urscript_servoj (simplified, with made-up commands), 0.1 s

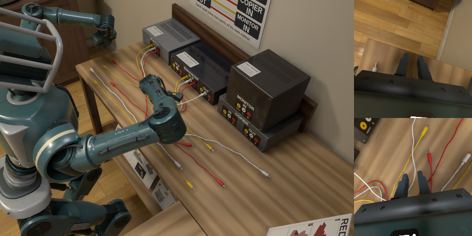R joints 118 32 -119 112 81 -84 123, 479 -191 70, 35 -35 -87, -71 -70 -1, 23. L joints 116 56 -122 93 -101 97 -53, 480 438 69, -2 50 -87, 100 7 1, 23. Torso joints 255. Base. Camera -39 -844 993, 42 53 -73, 80 -60 2
right: servoj([2.0546, 0.5655, -2.0750, 1.9612, 1.4120, -1.4743, 2.1415])
right: rq_move(202)
left: servoj([2.0166, 0.9739, -2.1294, 1.6306, -1.7562, 1.6861, -0.9214])
left: rq_move(202)
set_torso([0.255])
set_base([0.000, 0.000, 0.0000])

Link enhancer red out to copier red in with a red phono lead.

right: servoj([2.0545, 0.5698, -2.0760, 1.9627, 1.4104, -1.4719, 2.1394])
left: servoj([2.0177, 0.9714, -2.1288, 1.6318, -1.7555, 1.6889, -0.9184])
set_base([0.000, -0.009, -0.0097])
